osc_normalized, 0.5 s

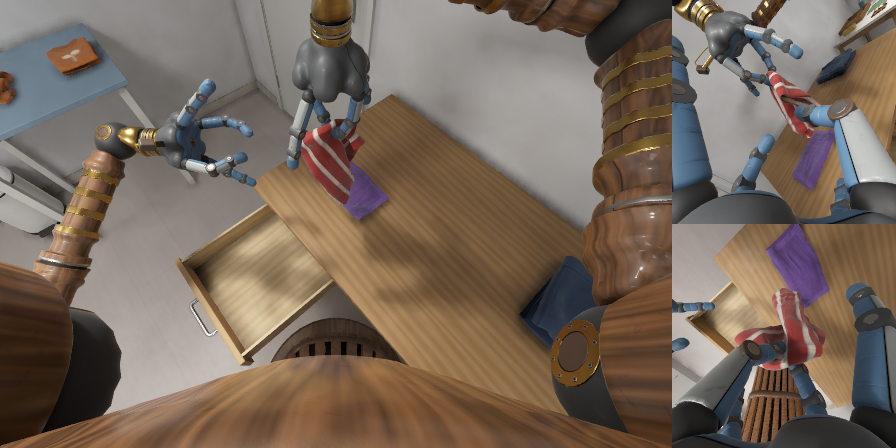R 538 10 1159, -1 0 -100, -64 -77 0, 0, tips 0 -9 179, 116 0 177, 1 11 180, -116 0 177. L 542 210 1105, -3 -100 0, -100 3 0, 49, tips 0 34 179, 146 0 158, 0 -34 179, -146 0 157. Base. Head 0 63. Camera 100 2 1591, 45 0 -89, 0 -100 0

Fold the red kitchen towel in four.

[0.000, 0.000, 0.000, 0.000, 0.000, 0.000, 1.00, 0.000, 0.000, 0.000, 0.000, 0.000, 0.000, 0.000, 0.000, 0.000, 0.000, 0.000, 0.000, -0.005, -0.049, 0.006, -0.030, 0.001, 0.000, 0.57, 0.000, -0.031, -0.006, -0.006, 0.000, 0.006, 0.000, 0.032, -0.009, 0.006, 0.000, 0.006, 0.000, 0.000, 0.000, 0.000, 0.000]
